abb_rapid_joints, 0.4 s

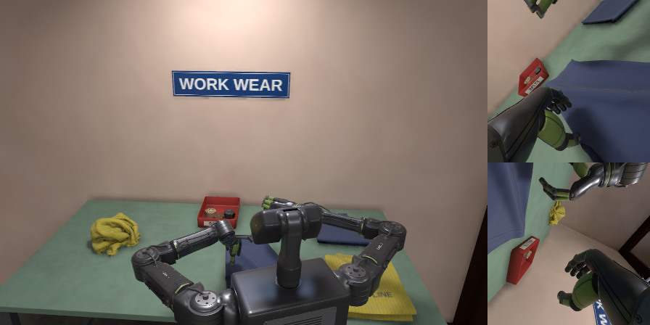R joints 92 59 -92 107 29 -12 -15, 623 -176 229, 98 0 -20, 2 99 11, 40, tips 15 19 124, 21 74 125, 4 74 125, -12 75 122, -27 77 109. L joints 86 31 -84 107 59 -70 50, 499 25 78, 1 1 -100, -87 48 0, 52, tips 15 -13 124, 21 -80 125, 4 -81 125, -12 -81 122, -27 -83 109. Torso joints 330. Base. Camera -678 320 994, 89 -25 -37, -27 -96 0
T_ROB_R: MoveAbsJ [92.5,59.5,-92.0,106.8,28.9,-11.6,-15.2], vmax, fine, tool0;
T_ROB_R: g_MoveTo 39.9;
T_ROB_R: Set_thumb [15.1,19.3,124.2];
T_ROB_R: Set_index [21.2,74.2,125.2];
T_ROB_R: Set_middle [3.8,74.1,125.3];
T_ROB_R: Set_ring [-12.5,74.8,121.7];
T_ROB_R: Set_little [-27.3,76.9,109.0];
T_ROB_L: MoveAbsJ [85.6,31.2,-83.6,107.3,59.2,-70.4,50.5], vmax, fine, tool0;
T_ROB_L: g_MoveTo 52.1;
T_ROB_L: Set_thumb [14.8,-13.4,124.1];
T_ROB_L: Set_index [21.1,-80.3,125.0];
T_ROB_L: Set_middle [4.0,-80.7,125.0];
T_ROB_L: Set_ring [-12.5,-80.8,122.0];
T_ROB_L: Set_little [-27.3,-83.1,109.0];
Set_torso [330.3];
Set_base [0.0,0.0,0.0];

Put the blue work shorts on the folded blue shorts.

T_ROB_R: MoveAbsJ [94.6,59.3,-92.4,111.4,42.3,-34.9,16.0], vmax, fine, tool0;
T_ROB_R: g_MoveTo 40.0;
T_ROB_R: Set_thumb [15.3,19.2,124.0];
T_ROB_R: Set_middle [3.8,74.7,125.1];
T_ROB_R: Set_ring [-12.5,74.0,122.1];
T_ROB_L: MoveAbsJ [85.6,31.2,-83.8,107.4,59.0,-70.2,50.6], vmax, fine, tool0;
T_ROB_L: Set_thumb [14.8,-13.2,124.1];
T_ROB_L: Set_index [21.1,-80.5,125.0];
T_ROB_L: Set_middle [4.0,-80.8,124.9];
T_ROB_L: Set_ring [-12.5,-81.0,122.0];
T_ROB_L: Set_little [-27.2,-83.2,109.0];
Set_torso [331.6];
Set_base [0.1,0.2,0.0];
